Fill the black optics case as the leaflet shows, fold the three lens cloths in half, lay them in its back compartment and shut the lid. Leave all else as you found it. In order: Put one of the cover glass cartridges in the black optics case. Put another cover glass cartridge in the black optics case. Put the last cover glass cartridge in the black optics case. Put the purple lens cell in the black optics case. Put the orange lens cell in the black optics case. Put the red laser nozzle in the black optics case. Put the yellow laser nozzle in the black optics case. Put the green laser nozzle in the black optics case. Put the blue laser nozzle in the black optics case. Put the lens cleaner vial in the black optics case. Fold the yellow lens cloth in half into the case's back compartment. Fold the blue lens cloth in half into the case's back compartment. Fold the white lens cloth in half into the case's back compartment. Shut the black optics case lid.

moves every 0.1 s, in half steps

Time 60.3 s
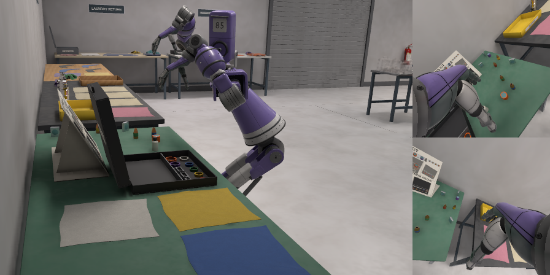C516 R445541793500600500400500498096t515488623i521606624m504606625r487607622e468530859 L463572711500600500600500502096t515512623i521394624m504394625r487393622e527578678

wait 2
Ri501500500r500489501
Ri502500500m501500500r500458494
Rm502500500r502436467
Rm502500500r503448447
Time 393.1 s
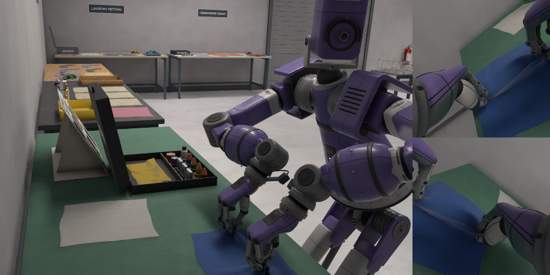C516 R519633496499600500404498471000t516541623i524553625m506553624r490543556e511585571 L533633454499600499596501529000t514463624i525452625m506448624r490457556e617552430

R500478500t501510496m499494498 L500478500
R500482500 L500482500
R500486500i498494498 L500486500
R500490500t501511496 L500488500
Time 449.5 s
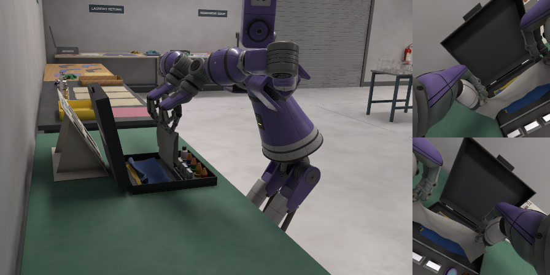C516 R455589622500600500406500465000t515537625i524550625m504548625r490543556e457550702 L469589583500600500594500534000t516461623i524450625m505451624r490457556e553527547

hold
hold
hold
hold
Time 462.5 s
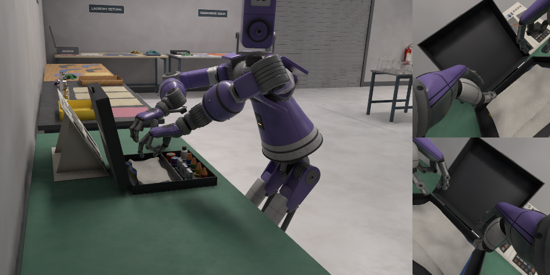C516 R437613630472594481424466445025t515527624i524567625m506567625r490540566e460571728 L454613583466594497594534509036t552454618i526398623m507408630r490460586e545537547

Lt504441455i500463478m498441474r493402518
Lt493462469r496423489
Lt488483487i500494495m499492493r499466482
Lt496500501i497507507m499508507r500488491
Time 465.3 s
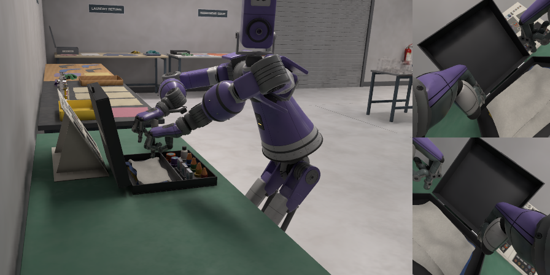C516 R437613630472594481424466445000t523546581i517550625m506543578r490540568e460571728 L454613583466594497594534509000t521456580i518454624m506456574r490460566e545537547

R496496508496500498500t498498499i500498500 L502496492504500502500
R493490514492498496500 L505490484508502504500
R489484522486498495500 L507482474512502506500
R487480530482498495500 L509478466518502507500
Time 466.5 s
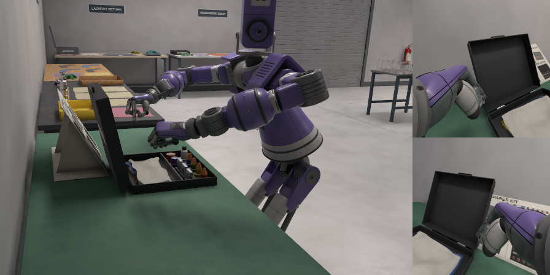C516 R427597651489578439420456459000t521544580i517547624m506543574r490540566e477566761 L461597559451578540587544521000t521456580i518453624m506456574r490460566e574545542

R476472543474496491500 L508470450528502511500
R471472539474498491500 L504472452524502511500
R469470527478498491500 L495472460520502509500
R467470517480498493500 L483470467518502507500
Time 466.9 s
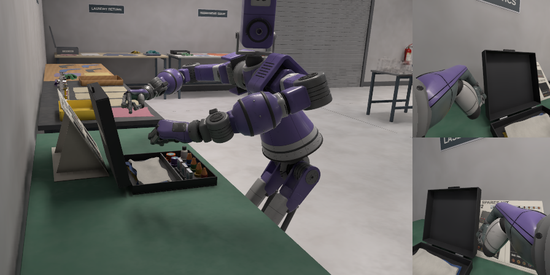C516 R421591658495566425418455466000t521544580i517547624m506543574r490540566e481563767 L461590550447565554584546528000t521456580i518452624m506456574r490460566e575547542

R462470503484498495500 L471470475514502505500
R458472490488498496500 L459470481510502504500
R451470478 L448472488508500502500e448486502
R449472468498500498500 L440472494504500502500e442488504
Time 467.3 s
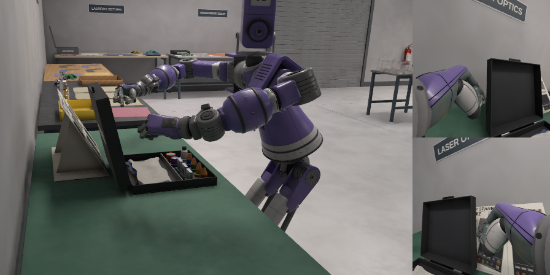C516 R413584657498559419417454469000t521544580i517547624m506543574r490540566e476556762 L453584546446559560583546531000t521456580i518452624m506456574r490460566e566544542

R447470460 L434472498e436484508
R448470456 L432474500e434486510
R448470456 L430472503
R446470456 L432472502
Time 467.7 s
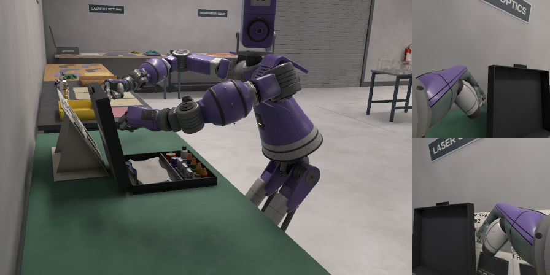C516 R401578647499558419417455469000t521544580i517547624m506543574r490540566e468546750 L439578546446558560583546530000t521456580i518452625m506456574r490460566e551541544

R453478460 L440476502
R461478465 L448478502
R471484477 L462484501
R479488485 L474488501
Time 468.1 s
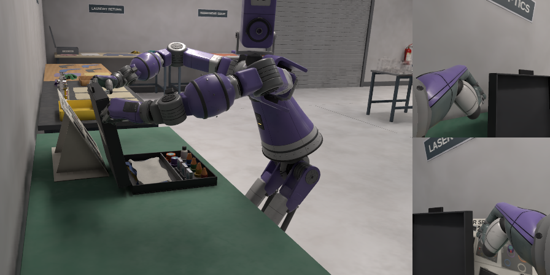C516 R393573640499559419417455469000t521544580i517547624m506543574r490540566e463539738 L427573546446558560583546531000t521456580i518452625m506456574r490460566e540539548

R490494492 L488494500
hold
L500500500
hold
hold
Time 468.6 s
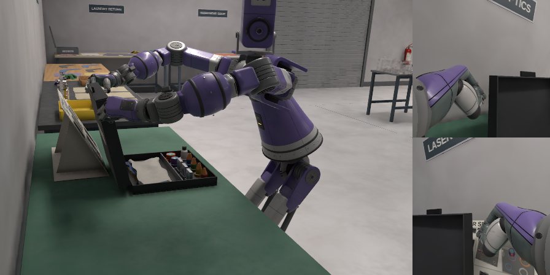C516 R392572639498559419416455469000t521544580i517547624m506543574r490540566e463538736 L426572546445558560583546531000t521456580i518452625m506456574r490460566e538539549

hold
L500502498
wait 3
R500500498 L500500502
R502500492 L498500506
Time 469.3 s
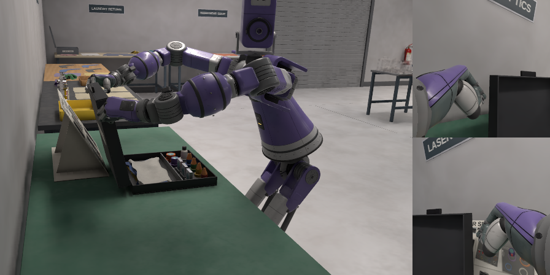C516 R392572639498559419416455469000t521544580i517547624m506543574r490540566e463538736 L426573546445558560583546531000t521456580i518452625m506456574r490460566e538539549

R504500490 L496498508
R506500488 L496500510
R504500490498500502500 L496500510
R504500488 L496500510
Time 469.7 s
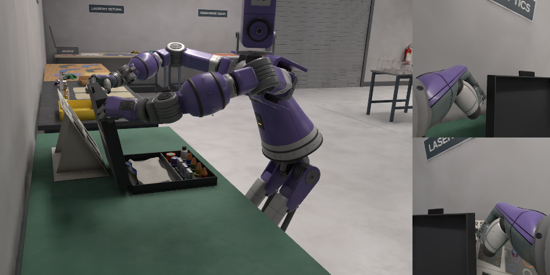C516 R392572637498558419417454469000t521544580i517547624m506543574r490540566e462540736 L425573548445558560583546531000t521456580i518452625m506456574r490460566e538539549

R504500490 L496500510
R504498488 L496500510
R504500490 L496500508
R502500494 L496500506
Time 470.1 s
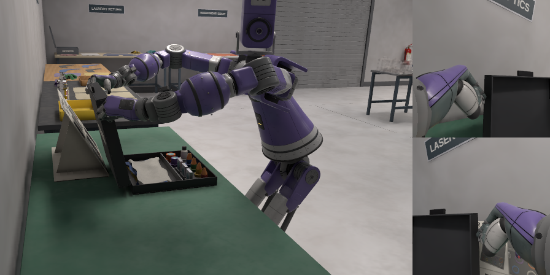C516 R393572634498558419417454469000t521544580i517547624m506543574r490540566e462541735 L424573550445558560583546531000t521456580i518452625m506456574r490460566e538539549

hold
R500500498
R500500500i500502501 L500500500i499499500
hold
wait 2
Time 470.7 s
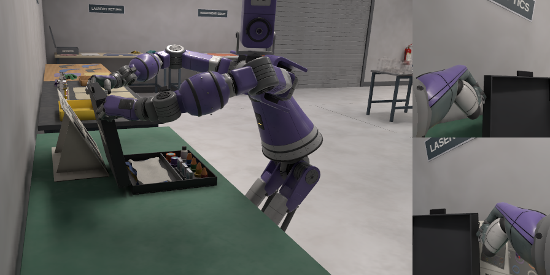C516 R393573634498558419417454469000t521544580i518548624m506543574r490540566e462542735 L424572550445558560583546531000t521456580i517454624m506456574r490460566e538539549

hold
Li500498501
Ri499502500 L500500500
R502500496 L500500502
R502500494 L498500504
Ri499505502 L498500506
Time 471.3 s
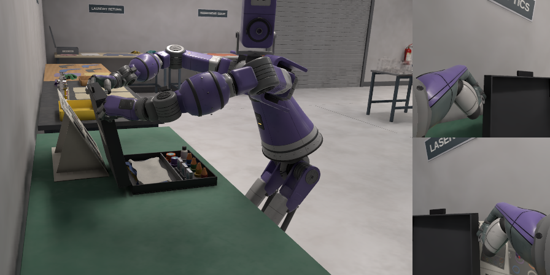C516 R393572634498558419417454470000t521544580i517548624m506543574r490540566e462542735 L424572550445558560583546531000t521456580i518453624m506456574r490460566e538539549

Ri498506502
R504500494i499501501 L496500506i499498500
hold
Ri500499499
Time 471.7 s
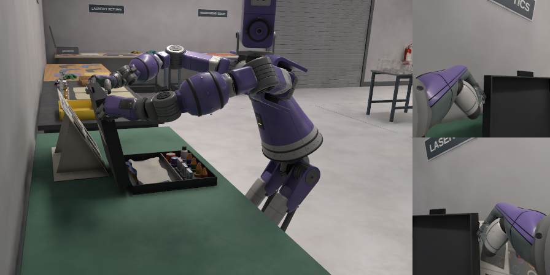C516 R393572634497558419417454470000t521544580i517550625m506543574r490540566e462542735 L424572550445558560583546531000t521456580i518454624m506456574r490460566e538539549

Ri500498499
hold
L500500506
R506500494 L502498508i499496501
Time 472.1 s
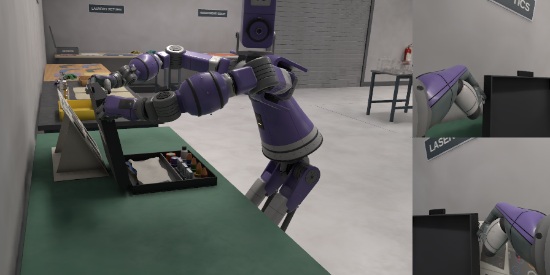C516 R393572634497558419417454470000t521544580i517549625m506543574r490540566e462542735 L424572551445558560583546531000t521456580i518454624m506456574r490460566e538539549

R510500496i499502501 L504498508
R514498498i499501500 L506496510i499495502
R518498497 L510496512
R520496499i500497499 L514494511i499495502
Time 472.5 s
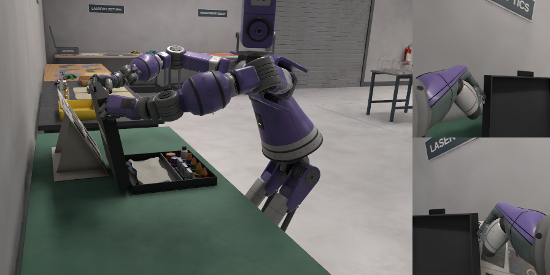C516 R395572635497558419417454470000t521544580i517551625m506543574r490540566e462543737 L426572551445558560583546531000t521456580i517453624m506456574r490460566e540538548

R526496501i501496499 L518494513
R530494503 L525494515i499497501
R532494503i501495498 L527494517
R534496505i501494498 L527494517
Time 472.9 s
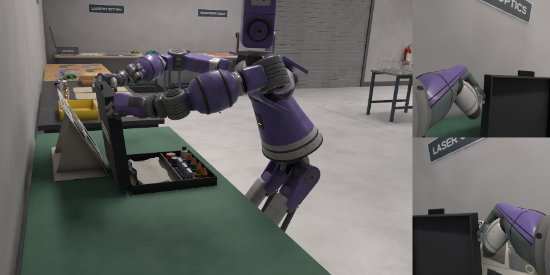C516 R400571637497558419417454470000t521544580i517550625m506543574r490540566e464546743 L431571553445558560583546531000t521456580i517450625m506456574r490460566e546537546

R534498505 L527496517i500499500
R534500505 L529496517
R534500505i501494497 L529498517
R534500505i501494497 L527500517
